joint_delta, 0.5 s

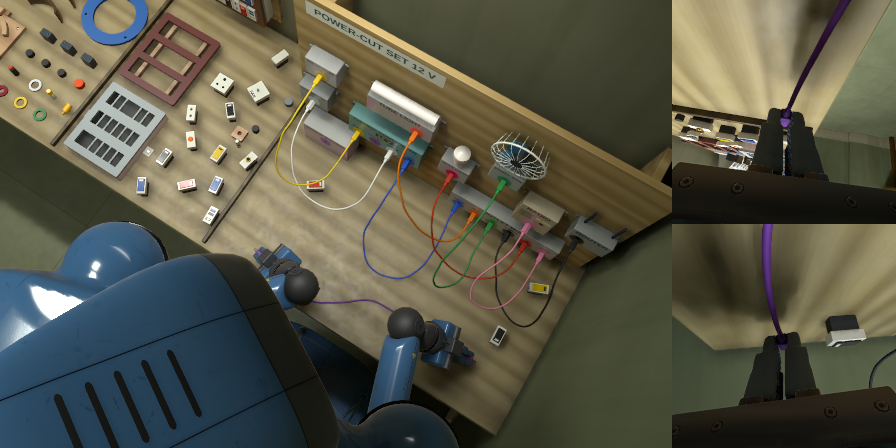R joints -18 -20 106 -44 -91 95, 330 -299 51, 15 -69 -71, 97 23 -1, 10. L joints -39 -22 111 -38 -106 115, 283 219 60, 15 63 -76, -98 17 -6, 10. Torso joints 756. Base. Camera 91 -121 1530, 23 15 -96, 53 -85 -1

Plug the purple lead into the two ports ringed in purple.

R310568513520413461490 L526459517413603444490 B500500500
